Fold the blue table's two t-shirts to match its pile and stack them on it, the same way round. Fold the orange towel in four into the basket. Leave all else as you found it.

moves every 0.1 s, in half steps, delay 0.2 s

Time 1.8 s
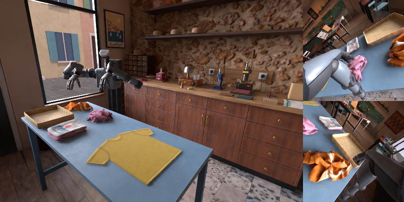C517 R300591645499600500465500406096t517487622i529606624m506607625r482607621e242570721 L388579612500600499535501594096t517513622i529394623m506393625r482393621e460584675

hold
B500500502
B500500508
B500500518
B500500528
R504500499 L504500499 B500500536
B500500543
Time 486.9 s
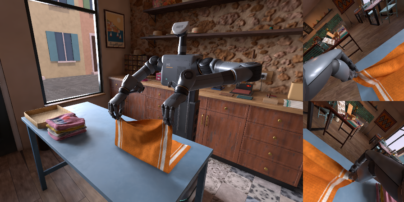C517 R452588459495599491440490421000t517536624i524550625m506552626r487547621e450565569 L518573416492599492563511577000t515461624i524452624m506451625r487453621e628519456

R526522540495500504500 L532532544495500504500
R526530536494500505500 L531538539495500504500
R524536534494500505500 L528544536495500504500
R522538531495500504500e507514538 L526548533498500504500
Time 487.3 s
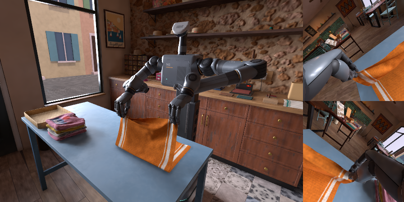C517 R458592468491599487440484422000t517536624i524550625m506552626r487547621e451570578 L525579425488598487562517576000t515461624i524452624m506451625r487453621e635518461

R518540529497500502500e506512533 L525550531498500504500
R515544526497500502500e509514534 L521554530497500502500
R516544523497500502500e512514531 L518554526497500502500
R512536519497500502500e511510524 L515544519
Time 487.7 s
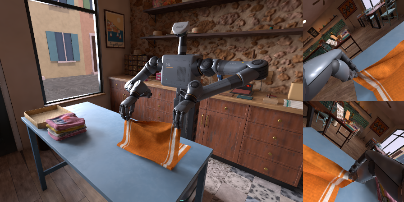C517 R462600474489598484440480422000t517536624i524550625m506552626r487547621e453573586 L530589431486598485562520576000t515461624i524452624m506451625r487453621e639521464

R507528512 L510532513498500501500
R503516508 L505516506
hold
L500500500
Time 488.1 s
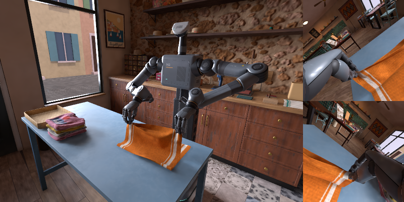C517 R464607477488598482441478422000t517536624i524550625m506552626r487547621e455575590 L533598435485597484561522576000t515461624i524452624m506451625r487453621e640524465

hold
hold
hold
R504506505498500501500 L505508509498500501500
R509514511497500502500 L511518517
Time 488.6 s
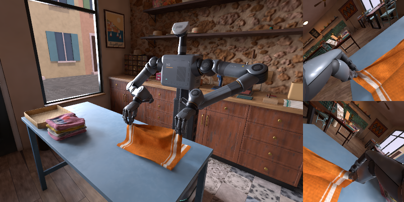C517 R464607477488598482441478422000t517536624i524550625m506552626r487547621e455575590 L533598435485597484561522576000t515461624i524452624m506451625r487453621e640524465

R516522518497502502500 L518530529497500502500
R520528522495502504500 L524538537495500504500
R523532526495500504500 L525542539495500504500e513518513
R523534526497500502500 L525544539495500504500e507516509
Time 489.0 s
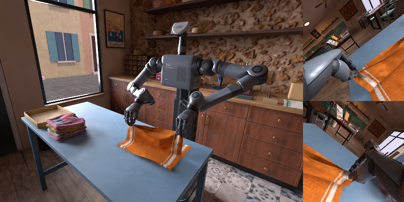C517 R468612482485597479441474424000t517536624i524550625m506552627r487547621e458577594 L537605442483597481561526575000t515461624i524452624m506451625r487453621e643527467

R521534524497500502500 L525544539e510520513
R520534522495500504500 L525544539498500504500e512524516
R519534524495500504500 L527544537497500505500
R520534525497500502500 L527544537495500504500
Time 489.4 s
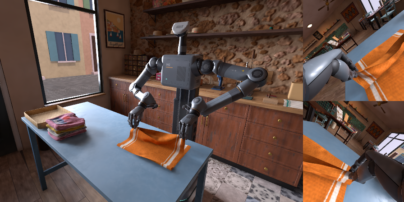C517 R472619486483596477441471424000t517536624i524550625m506552627r487547621e461579600 L542614449481596479560529574000t515461624i524452624m506451625r487453621e645532470

R520534525497500502500e510502520 L527544537497500502500
R519536524495500504500 L526544536497500502500
R516536523495500504500 L526544536497500502500
R517534522497500502500 L526544536497500502500
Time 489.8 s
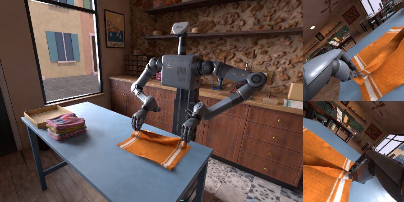C517 R476626491481595474442467425000t517536624i524550625m506552627r487547621e464580605 L548623457478595476560533573000t515461624i524452624m506451625r487453621e647538474

R514528517497500502500 L521536530497500502500
R510520513 L515524519497500502500
R505512506 L507512509
R501504502
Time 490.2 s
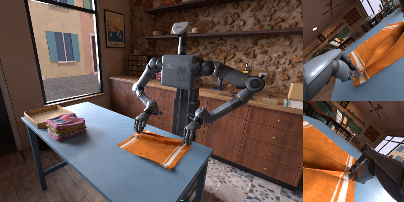C517 R479633496479594472443465426000t517536624i524550625m506552627r487547621e467581608 L552632464476593473559536572000t515461624i524452624m506451625r487453621e648543478

hold
L500500500
hold
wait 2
R499500498
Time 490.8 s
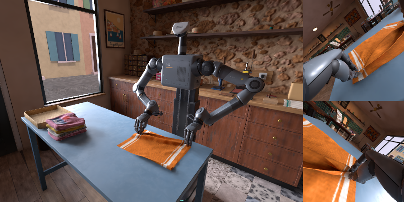C517 R479633496479594472443465426000t517536624i524550625m506552627r487547621e467581608 L552632464477593473559536572000t515461624i524452624m506451625r487453621e649543478

R498498497t504532485i499482491m500489493r500502500
R496498495t502515494i500497497m500500497r499508500
Rt500498498i501510500m500512500r499511500
R498500497t500492500i501511500m500512500r499515501
R498498497t500490501i501512500m500510499r499510500
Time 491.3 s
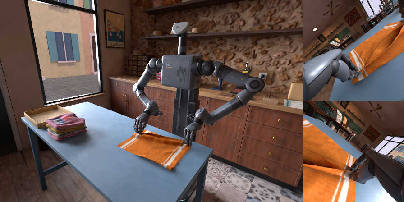C517 R479633495479594472443465426001t517538623i524554625m506556625r487554621e467581608 L552632464477593473559536572000t515461624i524452624m506451625r487453621e649543478

Rt500493501i501507500m500504499
Rt500498500i500502500m500500499
R500500500
hold
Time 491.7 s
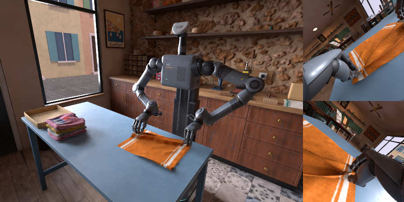C517 R479632494479594472443465426018t517530624i525564625m506564625r486564621e466581607 L552632464477593473559536572000t515461624i524452624m506451625r487453621e649543478

hold
R500496500
R500492500
hold
R500496500
R500498500
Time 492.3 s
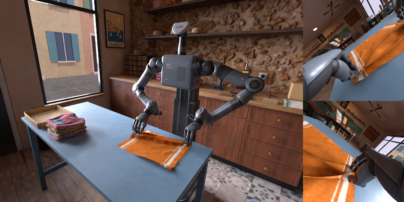C517 R479631494479594472443465426018t517530624i525564625m506564625r486564621e466581607 L552632464477593473559536572000t515461624i524452624m506451625r487453621e649543478

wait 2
R501500502t500503500i500496500m500497500r500497500
R502500503t500505500i499494500m500495500r500495500
R504500505t500505500i499494500m500495500
R504500505t500505500i499494500m500495500r500495500
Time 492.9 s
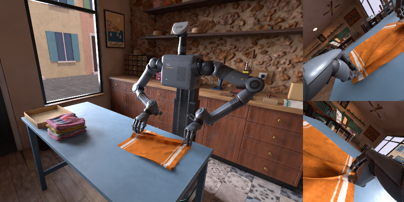C517 R479631495479594472443465426013t517532624i525561625m506562625r486562621e466581608 L552632464477593473559536572000t515461624i524452624m506451625r487453621e649543478

R502500503t500504500i499494500m500495500r500495500
R502500503t500504500i499493500m500495500r500495500
Rt500505500i499493499m500495500r500495500
Rt500505500i499493498m500495500r500495500
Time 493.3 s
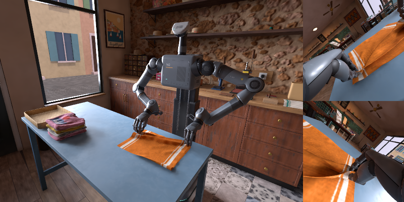C517 R479631495479594472443465426003t517537624i524555625m506556625r487556621e467581608 L552632464477593473559536572000t515461624i524452624m506451625r487453621e649543478

Rt500506500m500494500r500495500
Rm500494500r500495500
Rt502516494i499490496m500495497
Rt504530487i499482492m500491494
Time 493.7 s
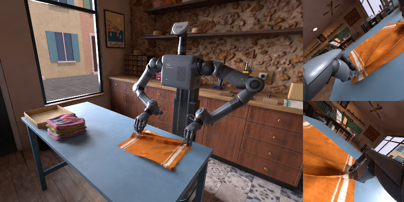C517 R479631495479594472443465426000t516538625i524551625m506551626r487550621e467581608 L552632464477593473559536572000t515461624i524452624m506451625r487453621e649543478

Rt506539480i498477489m500488493
hold
hold
hold
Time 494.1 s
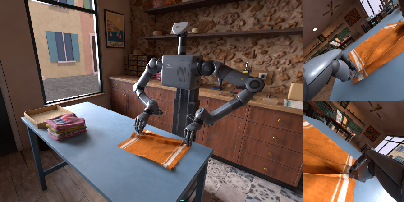C517 R479631495479594472443465426000t514541624i524549625m506551625r487548621e467581608 L552632464477593473559536572000t515461624i524452624m506451625r487453621e649543478

R500480503502500499500e490492500
R500460503503500498500e486490501
R501452502505500496500e487492500 L500500500
R500454503505500496500e489492499
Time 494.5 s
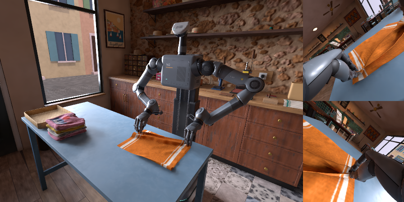C517 R479627496480594473443466425000t514541624i524549624m506550625r487548621e465580608 L552632464477593473559536572000t515461624i524452624m506451625r487453621e649543478

R500454503505500496500
R501456502505500496500
R501472502
hold
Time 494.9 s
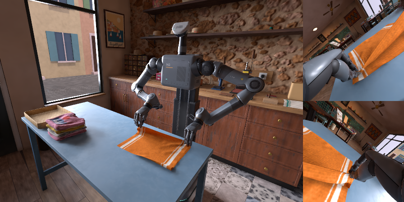C517 R480617496483596476442471424000t514541624i524549624m506550625r487548621e463579608 L552632464476593473559536572000t515461624i524452624m506451625r487453621e649543478

hold
hold
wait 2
R503508508498500501500 L500500500498500501500
R510516515497500502500 L503500500
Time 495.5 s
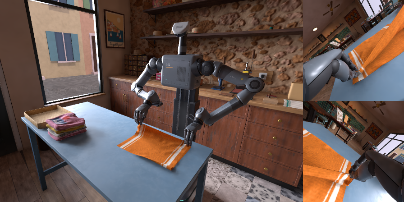C517 R480616497483596477441471424000t514541624i524549624m506550625r487548621e463579608 L552632464476593473559536572000t515461624i524452624m506451625r487453621e649543478

R514526525495500504500 L504500502497500502500
R518534529494500505500 L504500502
R518540529492500506500 L503500500497500502500
R519542528492500506500e512500521 L503500500495500504500
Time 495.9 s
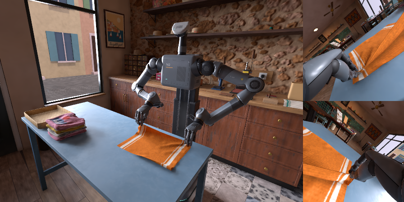C517 R482621501480594473442467425000t514541624i524549624m506550625r487548621e465579613 L553632464475593472559538572000t515461624i524452624m506451625r487453621e649543478

R518542526492500506500e510500515 L503502500495500504500
R517542525494500505500 L504502502498498504500
R512534519495500504500 L504500502498500504500
R508524514497500502500
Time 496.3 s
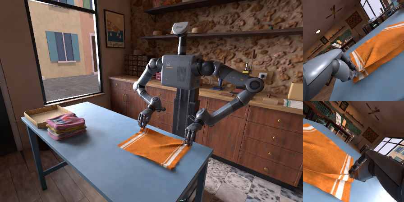C517 R486629506476592468444461427000t514541624i524549624m506550625r487548621e468579617 L554632464473591469558541571000t515461624i524452624m506451625r487453621e649544479

R505514506
R501504502
hold
hold
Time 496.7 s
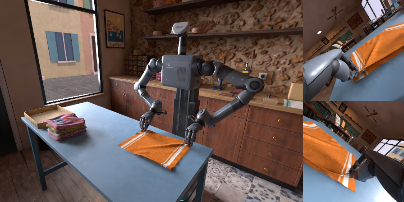C517 R488634509475591467445458428000t514541624i524549624m506550625r487548621e469579618 L554632464472591469557542570000t515461624i524452624m506451625r487453621e649544479

hold
R502500503502500499500t507535482m500489494 L502500503503500498500t507465482i498519490m500511494
R505500506505500496500t506524489i499489495m500496496r500505500 L504500505506500495500t505475489i499510495m500504497r500495501
R505500506508500494500t503502497i501507501m500509500r499510500 L504500505506500495500t503496497i501492501m500490500r499486501
R505500506508500494500t503486500i502517501m500516500r498522502 L504500505505500493500t502512500i502482501m500486500r498482501
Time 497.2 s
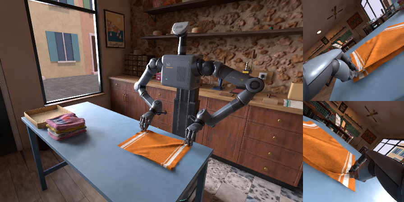C517 R488634509476591468444460427000t514541624i524549624m506550625r487548621e470579618 L554632464473592470558540571000t515461624i524452624m506451625r487453621e649543479

R506500508506500495500t503483500i502518501m500516500r499516501 L505500506505500493500t502516500i502482501m500483500r499487500
R506500508506500495500t502483501i502517500r499510499 L505500506508500494500t501516501i501485499m500488500r499491499
R505500506508500494500t500493500i501506499m500504499 L505500506508500494500t500507500i501494499m500494500
R505500506508500494500i500501499 L504498505506500495500t500501500m500499500r500497500
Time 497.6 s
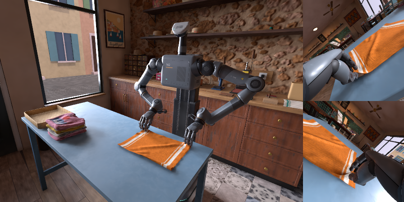C517 R489634511480594473443466425021t517529623i525565626m506566625r486567622e470579619 L555632466477594474559534573020t517471623i525435625m506435625r486435621e650541479

R510500513508500494500 L507500509506500495500i500501500
R514500517506500495500t500501500i500499500 L513500513508500494500
R515502519506500495500 L514500515508500494500
R513500520508500494500e498494507 L512500516506500495500
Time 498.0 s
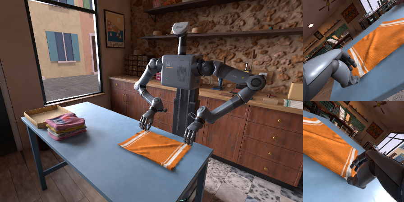C517 R491634513485596478441473424027t517525623i525569625m506568624r486568621e470578620 L557632468482596480561527575026t517475623i525432624m506432625r485432621e650539478

R514500522508500494500e498494507 L512500516506500495500
R515502519506500495500e501496507 L512500516508500494500
R516502520506500495500 L514500515508500494500
R512496519509500495500 L513498513508500494500
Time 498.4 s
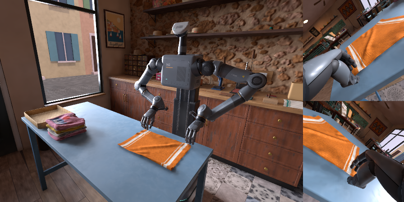C517 R495634518489598484440480422026t517525623i525568625m506568624r485568621e470577622 L560633472486598486562520576026t517475623i525432624m506432625r485431621e651536478

R505478509511500491500 L506484508508500491500
R494458499513500490500 L498466497510500490500
R479440489514494489500 L488448484514498489500
R468430482515490490500 L481442476514498489500
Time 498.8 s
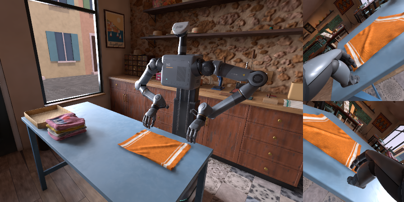C517 R496631521494599490439488421026t517525623i525568625m506568624r485568621e470576623 L562630474491599491563512577026t517475623i525432624m506432625r485431621e651531477

R470448481511492494500e463484478 L480456478509498493500
R476472483503494498500 L482476486
R480484485500496500500 L481486489500498500500e511526514
R482486486498496501500 L481488489e532558544
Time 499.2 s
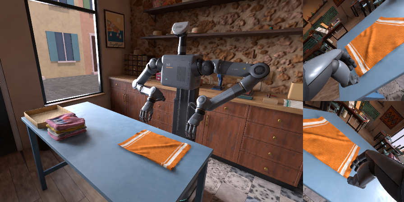C517 R490619517500600499444499417026t517525623i525568625m506568624r485568621e463573619 L558620469498600500562501579026t517475623i525432624m506432625r485431621e649523474

R482486486498496501500 L484488490500498500500e542586573
R479486486500496500500 L483484485498498501500e540612603
R479486486500496500500 L487484480497496500500e525638633
R462484474500494500500 L480484465497494500500e494622596
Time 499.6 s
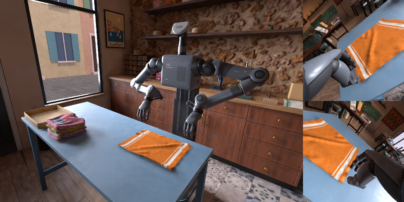C517 R486616514500600499447499415026t517525623i525568625m506568624r485568621e459571617 L554617467497600501561501579026t517475623i525432624m506432625r485431621e657540489

R437480453500490500500 L460478450497494500500e463582511
R431482445500490500500 L448480447499494498500
R443492453500492500500 L454488455
R466496473 L473494473
